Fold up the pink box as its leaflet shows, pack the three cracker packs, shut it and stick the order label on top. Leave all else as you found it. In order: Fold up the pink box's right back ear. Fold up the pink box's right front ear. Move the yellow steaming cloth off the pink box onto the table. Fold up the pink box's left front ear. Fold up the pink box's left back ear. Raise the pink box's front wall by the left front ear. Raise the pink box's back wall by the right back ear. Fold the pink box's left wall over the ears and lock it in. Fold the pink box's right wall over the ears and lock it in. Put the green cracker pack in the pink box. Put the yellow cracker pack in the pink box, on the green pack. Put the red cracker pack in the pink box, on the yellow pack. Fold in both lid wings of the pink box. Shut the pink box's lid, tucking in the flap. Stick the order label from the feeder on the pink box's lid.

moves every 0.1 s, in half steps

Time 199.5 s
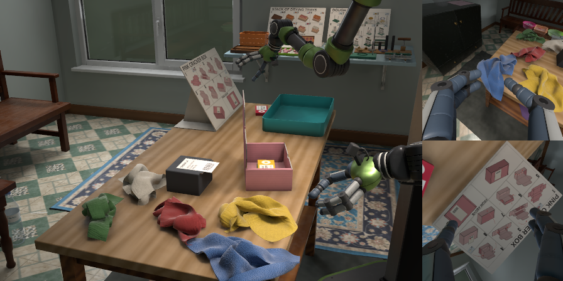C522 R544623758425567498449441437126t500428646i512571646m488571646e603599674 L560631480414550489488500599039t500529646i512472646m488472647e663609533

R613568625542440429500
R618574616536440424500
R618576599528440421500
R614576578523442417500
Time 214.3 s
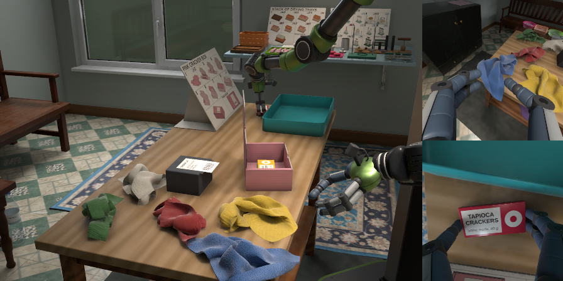C522 R559668764514599499491500400104t500440645i512561646m488562646e588589683 L560631479414550489488500599039t500529646i512472646m488472647e663609533

hold
R513560480
hold
hold
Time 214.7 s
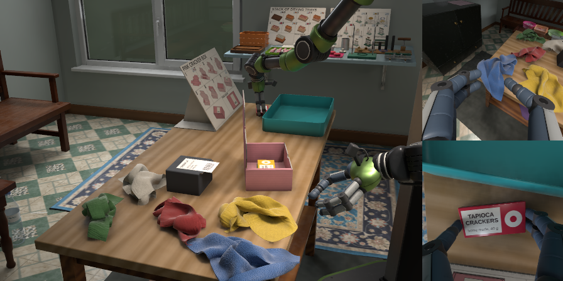C522 R559668764514599499490500400104t500440645i512561646m488562646e588589683 L560631479414550489488500599039t500529646i512472646m488472647e663609533

hold
R513554480
R515552481
R513548483t500511502i500488502m500489502
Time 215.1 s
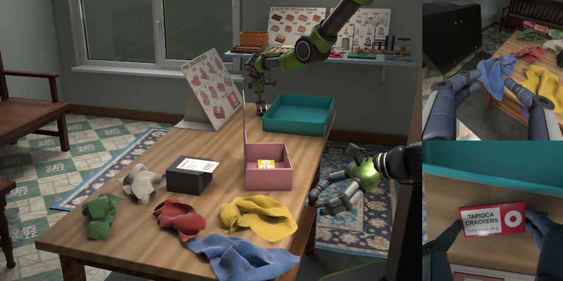C522 R559668764514599499491500400104t500440645i512561646m488561646e588589683 L560631479414550489488500599039t500529646i512472646m488472647e663609533

R513546483i500489502
R511538483m500490502
R508528486m500491501
R505504491492500494500
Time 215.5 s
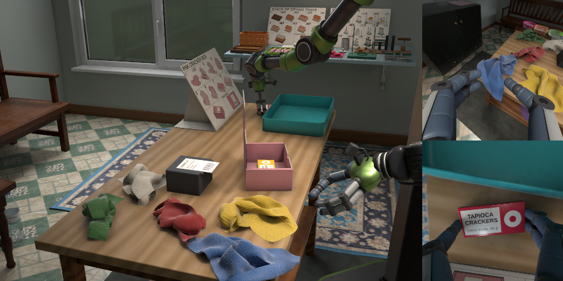C522 R560667764515599498491500400104t500439646i512560647m488561647e589590682 L560631479414550489488500599039t500529646i512472646m488472647e663609533

R501476496494500495500
R498448499495500496500
R489432501496502499500
R449456501496506505500
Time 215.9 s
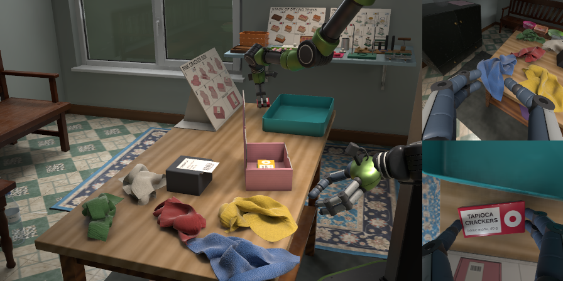C522 R560657763515599497490499400104t500439646i512560647m488561646e590592680 L560630480414550489488500599039t500529646i512472646m488472647e662609533

R406488498495514514500
R373506488494524531500
R366504478493536548500
R381488461491546564500
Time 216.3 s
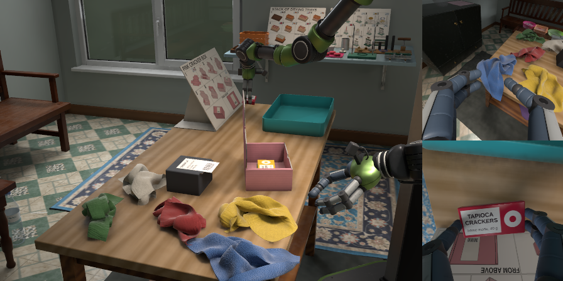C522 R544654762501600495482496402104t500439646i512560647m488561646e585588681 L560630480414550489488501599039t500529646i512472646m488472647e662609532

R402470447491552574500
R425448437487556579500
R445440427483558581500
R465448418473560578500
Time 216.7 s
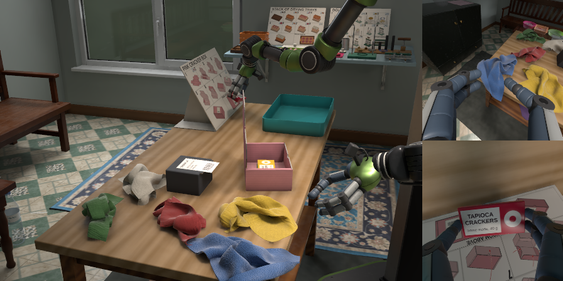C522 R530646751456590496458476413104t500439646i512560647m488561646e591596673 L560631479414550489488500599039t500529646i512472646m488472647e661609531

R480458411467562573500
R489464409459562570500
R496466406453562565500
R504468402448564558500
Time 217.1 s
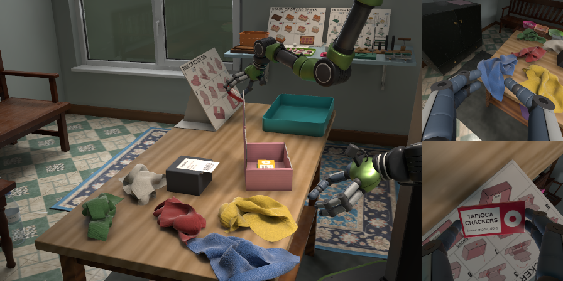C522 R528640738429571499448447433104t500439646i512560647m488561646e602604660 L560631479414550489488500599039t500529646i512472646m488472647e661609532

R508468398443564555500
R512470393438564548500
R514470390434564543500
R517470387432564536500
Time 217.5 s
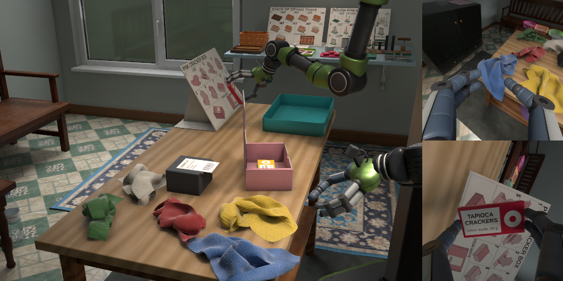C522 R529632718413548510451416477104t500439646i512560647m488561646e612608646 L560631479414550489488500599039t500529646i512472646m488472647e662609533

R521472385430564529500
R524474380426564521500
R527474377422562516500
R529476371421562507500
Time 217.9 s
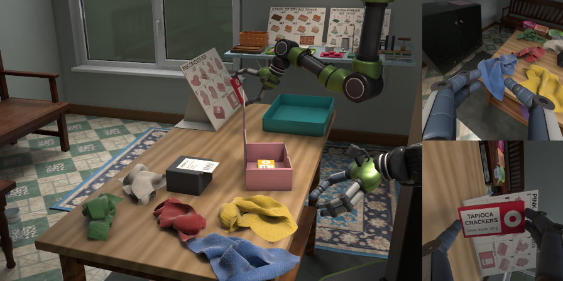C522 R533627699413543523462411526104t500439646i512560647m488561646e622609633 L560631479414550489488500599039t500529646i512472646m488472647e664609534

R529478364422560500500
R530480356420558492500
R529482348421558485500
R529486341423556476500
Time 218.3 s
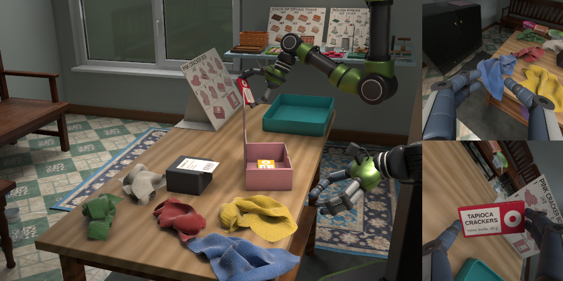C522 R538623678423557529476432569104t500439646i512560647m488561646e631608625 L560630480414550489488500599039t500529646i512472646m488472647e664609534

R530492336425552470500
R531500335430548464500
R531508332435544460500
R528518332440538456500
